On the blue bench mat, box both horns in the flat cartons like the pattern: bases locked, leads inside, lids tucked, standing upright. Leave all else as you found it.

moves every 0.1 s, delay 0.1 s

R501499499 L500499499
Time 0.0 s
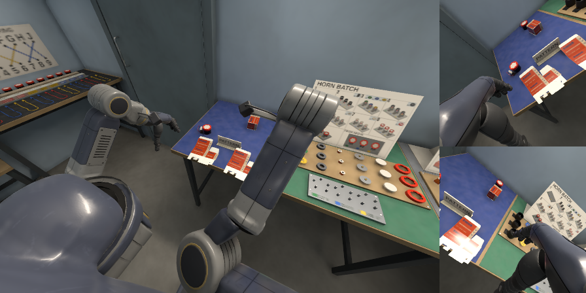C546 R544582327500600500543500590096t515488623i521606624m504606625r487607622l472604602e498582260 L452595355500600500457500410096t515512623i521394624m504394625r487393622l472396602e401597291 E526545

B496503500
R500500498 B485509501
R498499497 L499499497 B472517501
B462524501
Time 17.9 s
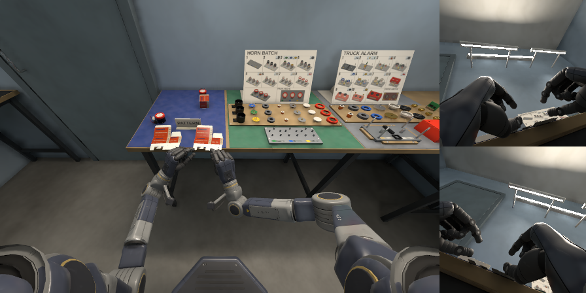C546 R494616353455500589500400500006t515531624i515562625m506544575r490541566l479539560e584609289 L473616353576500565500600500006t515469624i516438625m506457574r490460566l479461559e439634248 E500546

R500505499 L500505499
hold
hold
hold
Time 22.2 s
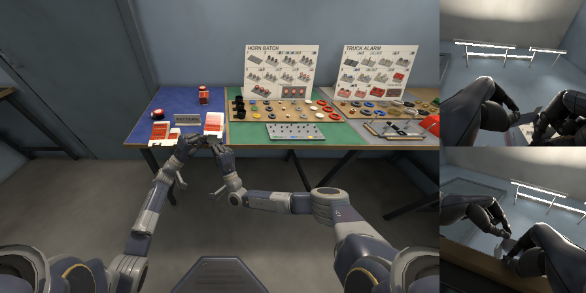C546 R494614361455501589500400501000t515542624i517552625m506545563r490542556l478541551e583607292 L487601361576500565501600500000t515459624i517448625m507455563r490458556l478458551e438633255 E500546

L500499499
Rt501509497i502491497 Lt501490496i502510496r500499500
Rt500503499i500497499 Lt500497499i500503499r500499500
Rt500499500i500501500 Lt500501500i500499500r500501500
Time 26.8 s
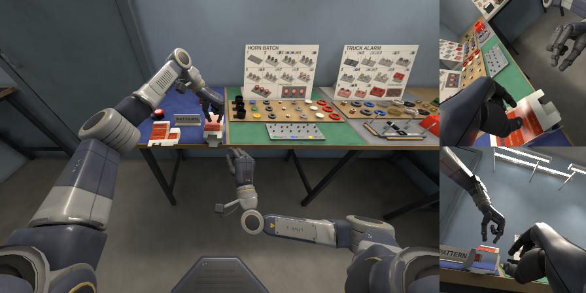C546 R511603341465526590523409535005t515532624i516561625m507544574r490540566l479539560e600610273 L496590376500600500400500507014t515473626i515431628m505457581r490460566l479461560e438556315 E500546

Lt500528496i508475496m501443528
Lm501464508
Lm501481500
hold
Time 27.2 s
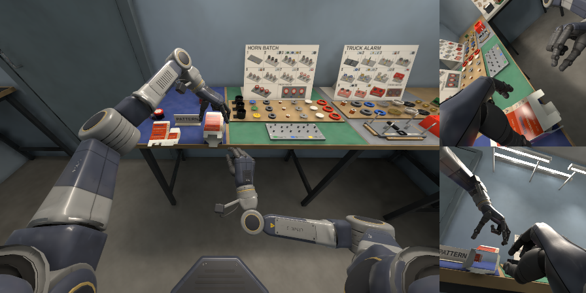C546 R511603341465526590523409535005t515532624i516561625m507544574r490540566l479539560e600610273 L496590376500600500400500507093t515509624i522397625m505405626r490460566l479461560e438556315 E500546

hold
Rt500496501i499506501m500500503
Rt499484503i499520503m499504521r500497509l500500502
Rt499468502i502533502m497525543r499505534l501499522
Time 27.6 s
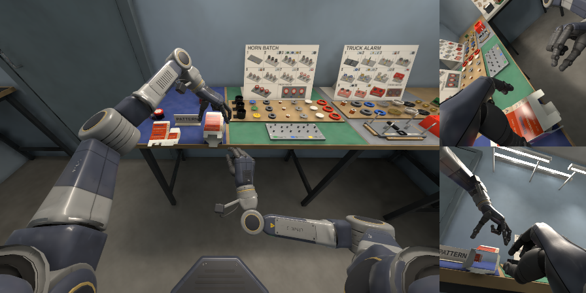C546 R511603341465526590523409535006t515532624i516562626m507544574r490540566l479539560e600610273 L496590376500600500400500507096t515512623i524396625m506394625r490460566l479461560e438556315 E500546

Rt500462498i503535498m496549546r496541554l498520545
Rt501470496i506525496m498557530r498566544l492555543
Rm501536509r498560521l492561522
Rm501520500r499528502l494545498
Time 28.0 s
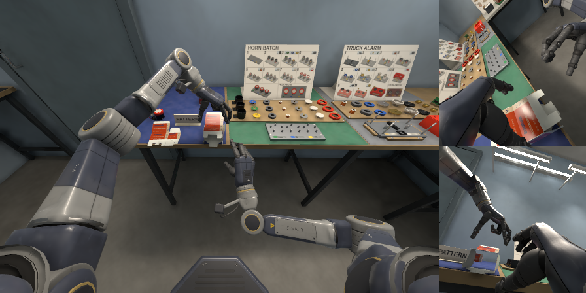C546 R511603341465526590523409535084t515494625i518600626m503587625r489573621l477557605e600610273 L496590376500600500400500507096t515512623i524396625m506394625r490460566l479461560e438556315 E500546

Rr500511498l500516494
Rl501508496
Rm500501500
L499501498
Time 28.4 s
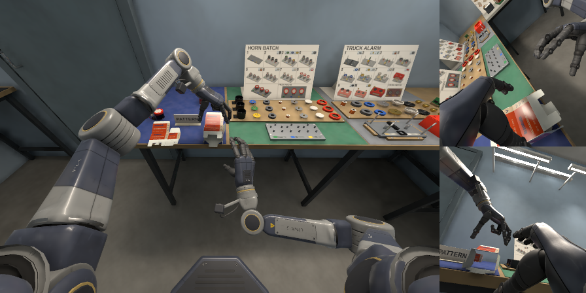C546 R511603341465526590523409535096t515488623i521604625m504606625r488604622l472598605e600610273 L496590376500600500400500507096t515512623i524396625m506394625r490460566l479461560e438556315 E500546

L498511499
L497521500500499500500
L497525500
L498525499
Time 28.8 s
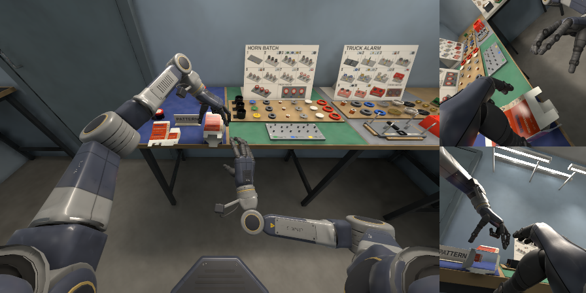C546 R511603341465526590523409535096t516488623i521604625m504606625r488607621l472603603e600610273 L496593377500600500400500507096t515512623i524396625m506394625r490460566l479461560e437559315 E500546

L500521499501500500500
L500517499
L499510499
L500503498
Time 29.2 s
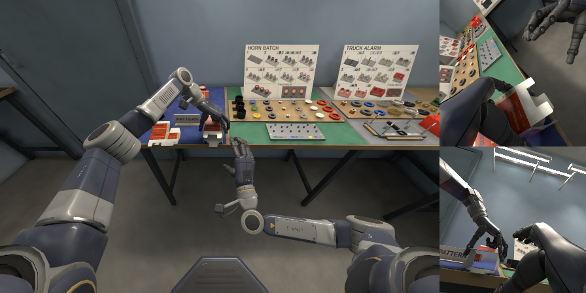C546 R511603341465526590523409535096t516488623i521604625m504606625r488607621l472603603e600610273 L495604377500600500400500506096t515512623i524396625m506394625r490460566l479461560e435565315 E500546

L500500498
hold
hold
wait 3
R498495501498496501500t499511502i500493501m500493500r500493500l500495503 L498499499t500488502i500507501m500508501
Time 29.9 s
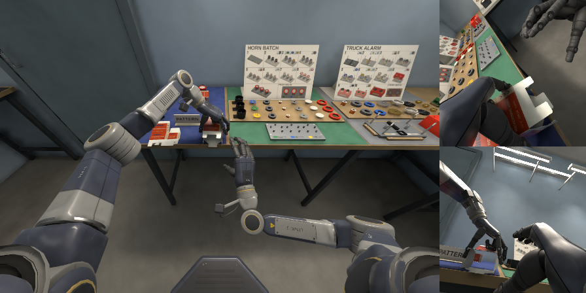C546 R511603341465526590523409535096t516488623i521604625m504606625r488607621l472603603e600610273 L495606377500600500400500506096t515512623i524396625m506394625r490460566l479461560e435566314 E500546

R496490503496492502500t499516502i500488501m500488500r500488500l500490505 L497499499t500483501i500512500m500513500
R493484506495492503500t500515501m500489500r500488500l500490505e507487508 L498499499500500499500t500492502i500504501m500512500
R490479508494493504500t500510500i500495499m500488500r500488500l500490504e501491511 Lt500501501i500496499m500511500
R488477508494494504500t500509500i500494499m500488500r500488500l500489502e497494512 Lt500495501i500498500m501500500
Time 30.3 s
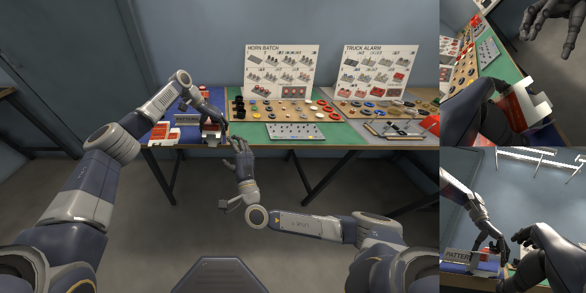C546 R509600343456529585522412542077t515502625i521592627m504596625r488596621l472595607e602606275 L494606377501600500400500506083t515502624i524403626m506405625r490460566l479461560e434566314 E500546

R488476508495496503500t500512500i500491500m500488500r500488500l500489501 Lt500485501i500506501m500501500r500500498l500499498
R487476507496497503500t500511500i500490500m500488500r500488500l500488500 Lt500478501i499511502m500502500r500500497l500500497
R486477507496498503500t500509500i500490500m500488500r500488500l500489500 Li499510502m500507500l501500497
R485479507497500503500t500508500i500490500m500488500r500488500l500488500 L499495499m500509500r500500497l501500497
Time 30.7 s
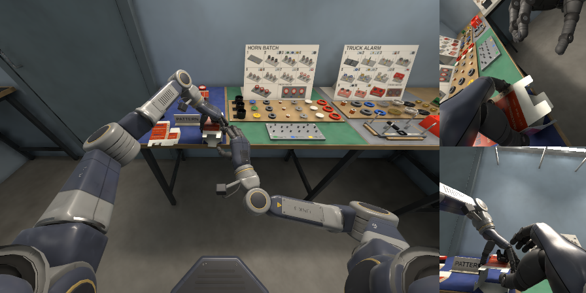C546 R503589346448534579523417551054t515514625i521584626m504582626r488581621l472581609e600604280 L494605377501600500400501506082t515499625i524401626m506404625r490460565l479461558e434566314 E500546

R483481506498503502500t500509500i500488500m500489500r500489500l500496500e476500522 L497489499500499499500r500500497e497493500
R479486504499505502500t500509500i500489500m500494500r500495500l500496500e468501524 L490481499501494495500l500500498e482495496
R474490502499506502500t500504500m500496500r500497500e462504523 L482475500501488491500m500508500r500500497l500500498
R472493502499508501500t500503499i500497499e456505521 L474471500501482488500
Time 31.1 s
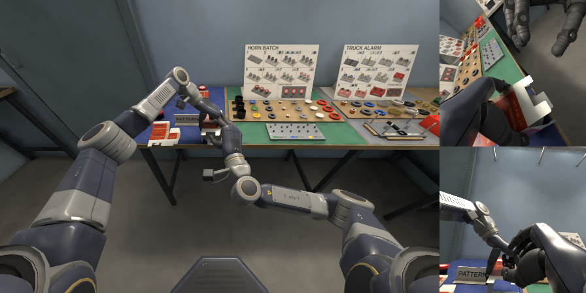C546 R497582349449535578527420554033t515523625i521572626m504569626r488569622l472571609e589605289 L493603377502600500400502504081t515499624i524402626m506404625r490460562l479461555e430564313 E500546

R472494502500509501500i500498500e453502520 L471470500502480486500r500500497l500499498
R472494501501510501500i500499500e452499517 L475476500502483488500
R474494500502512501500e451497514 L484483499501488491500
R480495500503512500500 L493491499t501486501r499499499l500499499
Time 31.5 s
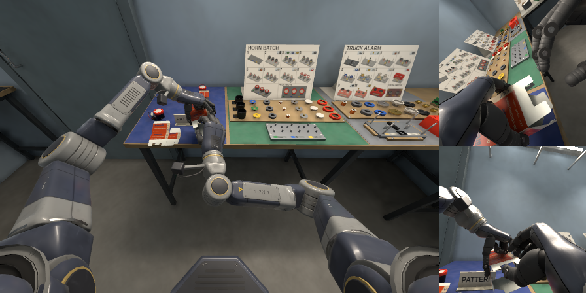C546 R484579351460535585536421550024t515527624i521566626m504567626r488567622l472569609e570606298 L482589378521598506406522476081t514499624i524402626m506404625r491460558l479460553e413568306 E500546

R486496500503511500500 L498497499500499499500
R494498499502507500500
R499499499 Li500507501r500499499l500499499
R501499499 L502499499500500500500
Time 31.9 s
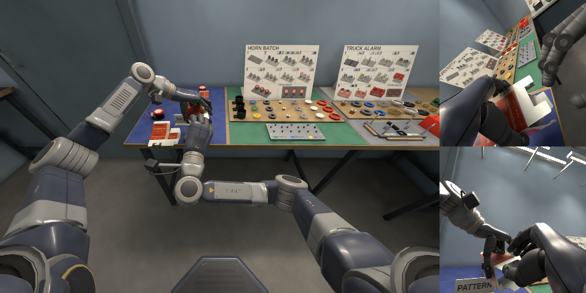C546 R477578351473532591543420541024t515527624i521566626m504567626r488567622l472569609e555604301 L480587378525597508408526471081t515500624i523402626m506405625r490459557l478459552e410569304 E500546

hold
Lr500498499
hold
R498501504
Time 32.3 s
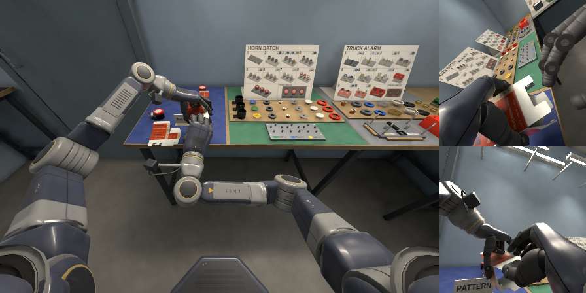C546 R477578351474532591543420541024t515527624i521566626m504567626r488567622l472569609e554604301 L480587378525597508408526471081t515500624i524403626m506405625r490458556l478458551e410569304 E500546

R493503514500501500500
R490504520
R489504522499501499500 L500500499
R493508517499501499500
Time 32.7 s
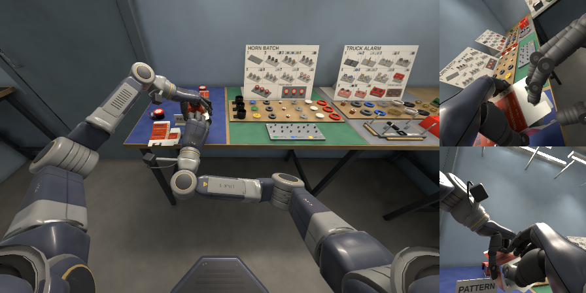C546 R474579358475532591543420540024t515527624i521566626m504567626r488567622l472569609e552603302 L480587378525597508408526471081t515500624i524403626m506405625r490457556l478458551e410569304 E500546

R500514508e501500500
R505518502
R507519502
R505517504
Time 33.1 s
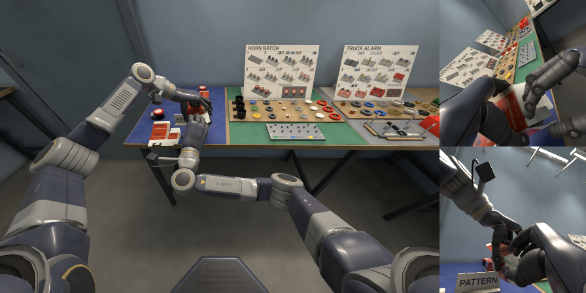C546 R474586362476533591543419541024t515527624i521566626m504567626r488567622l472569609e551603302 L480587378525597508408526471081t515500624i524403626m506405625r490457556l478458551e410569304 E500546

R503513507
R507508508502502500500
R514501507507504501500
R516497506513506501500
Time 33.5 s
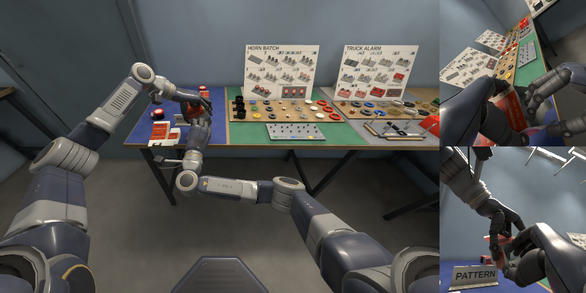C546 R476591366477530593544418537024t515527624i521566626m504567626r488567622l472569609e553605300 L480587378525597508408526471081t515500624i524403626m506405625r490457556l478458551e410569304 E500546

R512499506519508501500
R504501505521508501500
R499501505518508500500
R498500502512506500500
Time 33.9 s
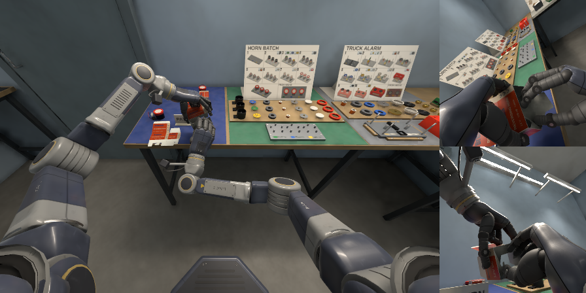C546 R480590369488504599548413509024t515527624i521566626m504567626r488567622l472569609e551606300 L480587378525597508408526471081t515500624i524403626m506405625r490457556l478458551e410569304 E500546

R500499499505503500500
R505497494498499495500e512498503
R512494486490496487500e538500503
R517493481486493482500e552501500
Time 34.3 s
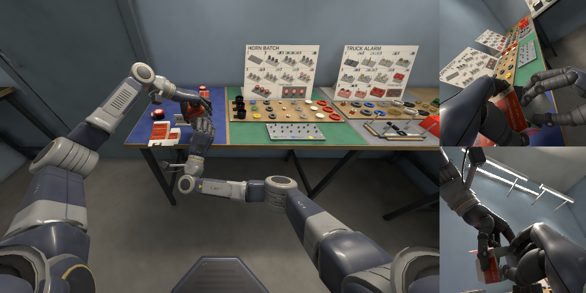C546 R481589368491498600545411502024t515527624i521566626m504567626r488567622l472569609e549605301 L480587378525597508408526471081t515500624i524403626m506405625r490457556l478458551e410569304 E500546

R520494485487489480500
R521496492488487479500
R522497495488486479500
R522498495489485480500e557472494
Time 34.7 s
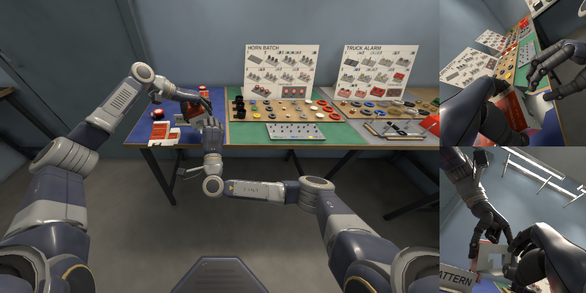C546 R489588362478526594510405528024t515527624i521566626m504567626r488567622l472569609e573603299 L480587378525597508408526471081t515500624i524403626m506405625r490457556l478458551e410569304 E500546

R521497496489485480500e553461495
R521497499488485479500e550451494
R524499507488481478500e550435490
R525501516489478477500e543424487
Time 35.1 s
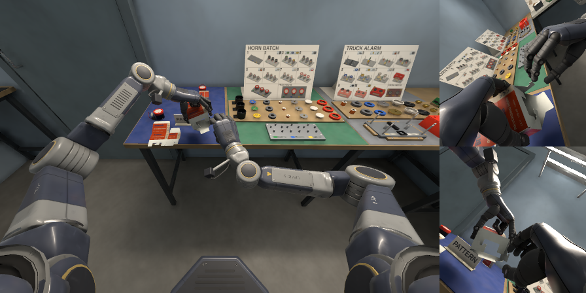C546 R497588361471547583477412541024t515527624i521566626m504567626r488567622l472569609e597587297 L480587378525597508408526471081t515500624i524403626m506405625r490457556l478458551e410569304 E500546

R515501519492481483500e521438493
R500500516495486490500e502464502
R488502507498493495500e492485509
R482503497
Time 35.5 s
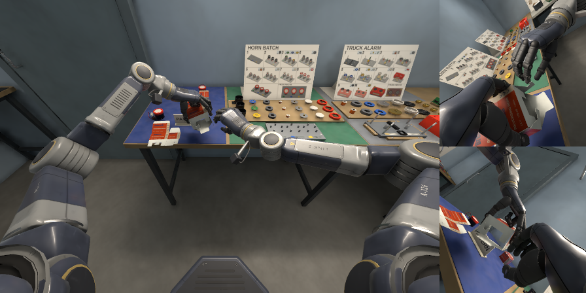C546 R502590368464565567443428540024t515527624i521566626m504567626r488567622l472569609e607561294 L480587378525597508408526471081t515500624i524403626m506405625r490457556l478458551e410569304 E500546

R480504492500500500500
R480505492
R480505492
R481505492
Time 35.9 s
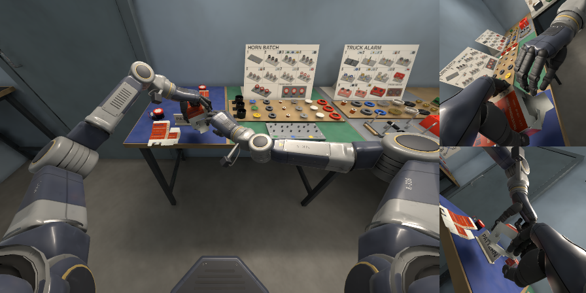C546 R493592365464565566442428539024t515527624i521566626m504567626r488567622l472569609e602561299 L480586378525597508408526471081t515500624i524403626m506405625r490457556l478458551e410569304 E500546

R481505492
R481505493500501500500e484504511
R486503499502507501500e478505513
R491501506504514501500
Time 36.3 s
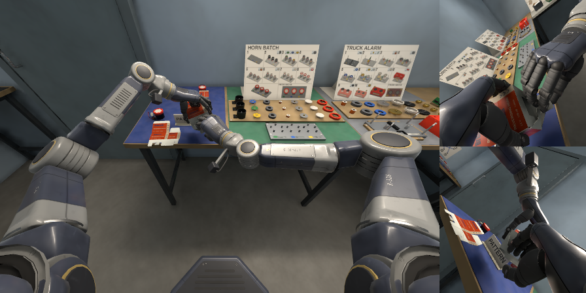C546 R485595363465565567443428540024t515527624i521566626m504567626r488567622l472569609e595563304 L480587378525597508408526471081t515500624i524403626m506405625r490457556l478458551e410569304 E500546

R493501508505517501500
R494499507506516502500
R500491501511510504500e485517504
R506483495518503507500e500513498 Lm499508500
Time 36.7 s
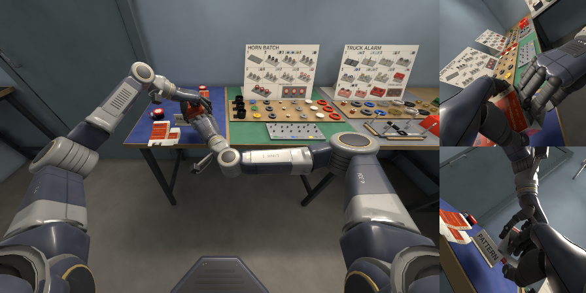C546 R483594367480558579456423546024t515527624i521566626m504566626r488567622l472569609e584569309 L480587378525597508408526471081t515500624i524403626m506405625r490457556l478458551e410569304 E500546

R505483496524497510500e504514496
R500486500529492512500e499517497
R498491503531490513500e491519499
R497495504531490513500e484519501
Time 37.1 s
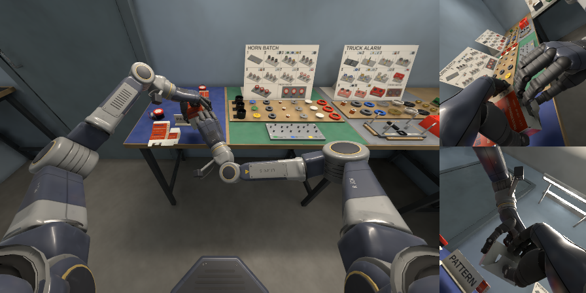C546 R484587367471526592466407516024t515527624i521566626m504566626r488567622l472569609e583575308 L480587378525597508408526471081t515500624i524403626m506405625r490457556l478458551e410569304 E500546

R497498504523493509500
R497500505512496504500
R498499506507498503500
R499499506506498502500
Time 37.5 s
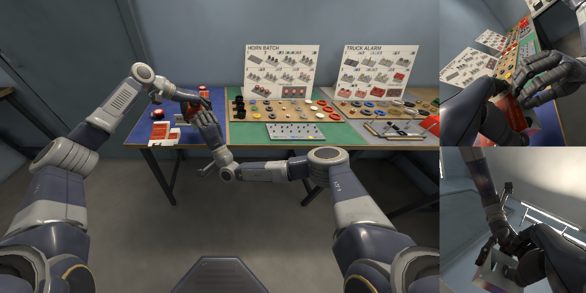C546 R482584369460489591480404480024t515527624i521566626m504566626r488567622l472569609e577581309 L480587378525597508408526471081t515500624i524403626m506405625r490457556l478458551e410569304 E500546

R500500504504499501500
R501499499
R505499488497501499500
R512497479493502497500
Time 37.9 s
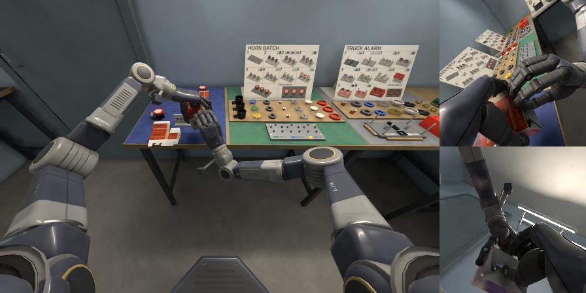C546 R482584370459485590481405475024t515527624i521566626m504566626r488567622l472569609e574582309 L480587378525597508408526471081t515500624i524403626m506405625r490457556l478458551e410569304 E500546

R531489484487501494500
R551481494481500492500e563460479
R561478499479500491500e567444469
R559479498480499490500e557440461 Le502499502
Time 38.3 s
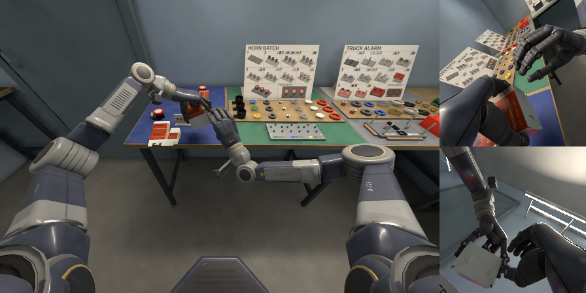C546 R498580365460510591472404498024t515527624i521566626m504566626r488567622l472569609e593573303 L480587378525597508408526471081t515500624i524403626m506405625r490457556l478458551e410569304 E500546

R537487497487499494500e534461471 Lt501487501i501507502
R512496498495500498500e510485490
Re500499500
hold
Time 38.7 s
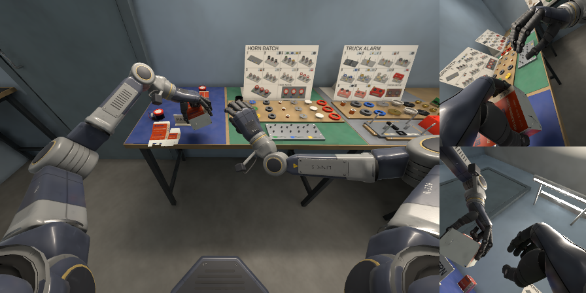C546 R511576364461527588465407513024t515527624i521566626m504566626r488567622l472569609e609556292 L480587378525597508408526471082t515500624i525402626m506405625r490457556l478458551e409569304 E500546

hold
hold
hold
hold
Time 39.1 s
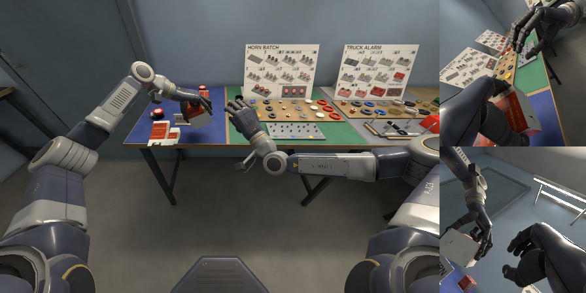C546 R511575364461527588465407513024t515527624i521566626m504566626r488567622l472569609e609556292 L480586378525597508408526471082t515501624i525402626m506405626r490457556l478458551e410568304 E500546

R499499499
hold
Li499509501m500506500
hold
hold
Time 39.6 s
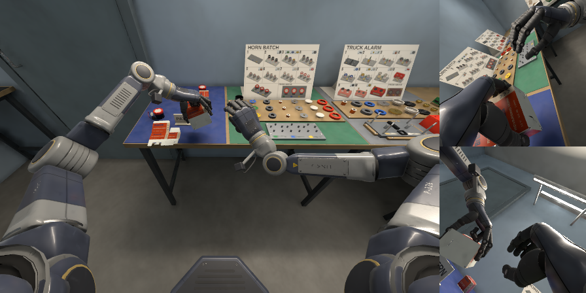C546 R511575364461527588465407513024t515527624i521566626m504566626r488567622l472569609e609556292 L480587378525597508408526471082t515501624i525402626m506405626r490457556l478458551e410568304 E500546

Rt500499500i500502500 Lt501485501i499505501
Rt500492502i500511502m500494496r500496498l500499500
Rt500480503i498521502m501481479r501482487l503488496
Rt500468500i495532499m502478462r502475469l506475482
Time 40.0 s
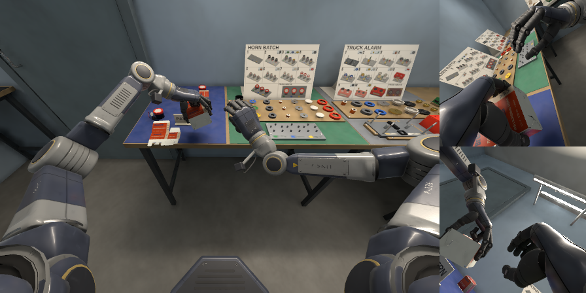C546 R511575364461527588465407513027t515525624i521569626m504565625r488566621l472569609e609556292 L480587378525597508408526471081t515500624i524403626m506405626r490457556l478458551e410568304 E500546

Rt501472498i495529496m502484460r502477454l507472464
Rt500480497m501497473r502491460l504482458
Rt500489498m500499488r501498479l501495469
Rm500500494
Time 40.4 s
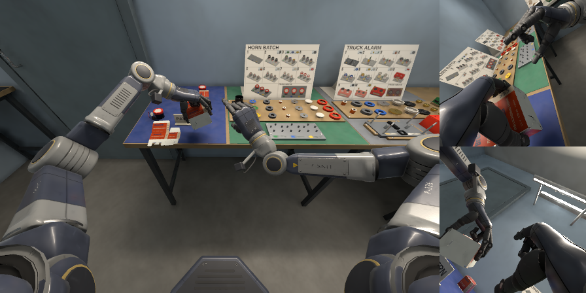C546 R511575364461527588465407513065t515493624i516604624m506543581r490539575l479539575e609556292 L480587378525597508408526471081t515500624i524403626m506405626r490457556l478458551e410568304 E500546

Rm500500496r500500498
Rr500501497
Rm500500499l500500499
hold
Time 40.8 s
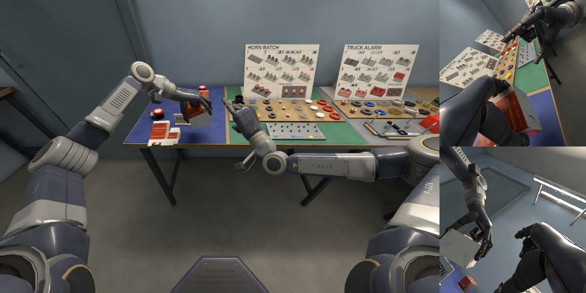C546 R511575364461527588465407513072t515488623i516605624m506544575r490540568l479539560e609556292 L480587378525597508408526471081t515500624i524403626m506405626r490457556l478458551e410568304 E500546

hold
hold
R503500499498502503500t500512502i500487502 L503501499503497505500
R506499500496505506500t500516502i500483502 L505503499506495510500
R509498501493508509500t500515501 L507504499510494514500
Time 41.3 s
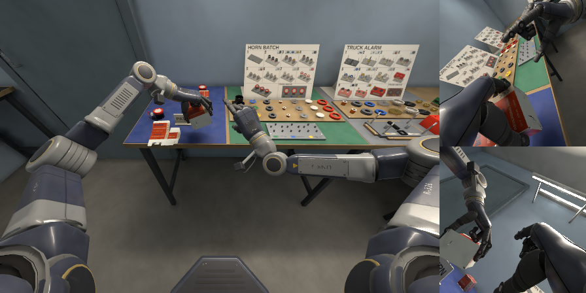C546 R512575364461528588467407515068t515490624i516603624m506543575r491540566l479539560e609557292 L481587378522597510408524470081t515500624i524403626m506405626r490457556l478458551e410568304 E500546

R512497502489511510500t500502500i500498500e500505502 L509506499514493516500
R514498503486513510500t500506500i500494500m500500498r499500498l500500498 L510508498517493517500
R514498502485513509500t500500499i499500500m501500500r499500500l501500500 L510508498517494517500
R515498502484513509500t500507500i500494500m500500499r500500499l500500499e497493503 L510509499517495516500e502492503
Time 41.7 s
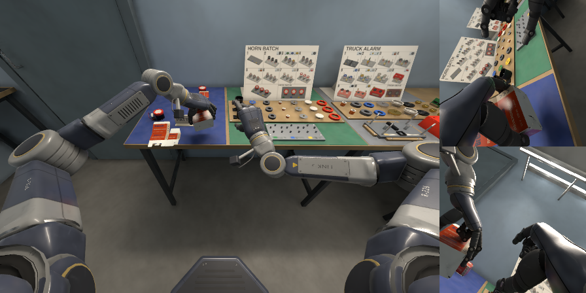C546 R517576366471537588484407533049t515502625i516590626m506543574r490540566l479539559e609560292 L483591379497595530407508464081t515500624i524403626m506405626r490457556l478458551e407563303 E500546

R515497503484513509500t500500499i500501500m500500501r500500501l500500501e496489503 L510508500518496516500e507484505
R515497504484512508500t500504500i500496500m499500500r500501500e496489503 L509509499518496515500e509483505
R515497504483512508500t500498500i500502500m500500501r500500501e496488503 L509509499519497514500e511490506
R515497503482512507500 L509510499519498514500
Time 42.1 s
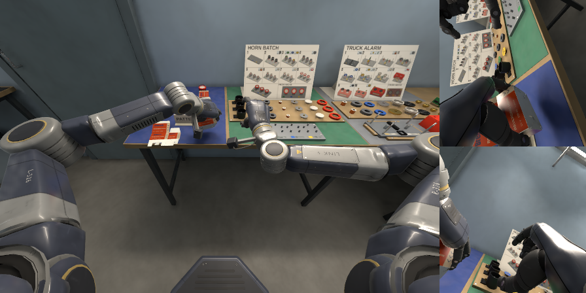C546 R525575368482557580507419559042t515507624i515586626m506543574r490540566l478539559e608556293 L487595380470578555410496457081t515500624i524403626m506405626r490457556l478458551e409555304 E500546

R515497504482512506500 L509510500520498513500
R515498504482513506500 L508510500521498512500
R515498504481513506500e491486505 L508510500521498511500
R515497505481513505500e491485505 L508510501521498511500
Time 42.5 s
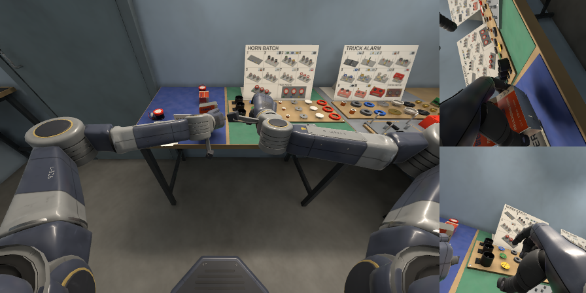C546 R532576369489576565528440575045t515505625i515588626m506543575r490540566l479539559e606551294 L490599381455551574413492452081t515500624i524403626m506405626r490457556l478458551e415557308 E500546

R514497505481512504500e490488506 L507509501522499510500
R514499505481513503500e488490508 L507509501523499509500
R513500507480513503500e484491511 L507510501522498508500
R510502510480513502500e480493514 L506511501519499505500
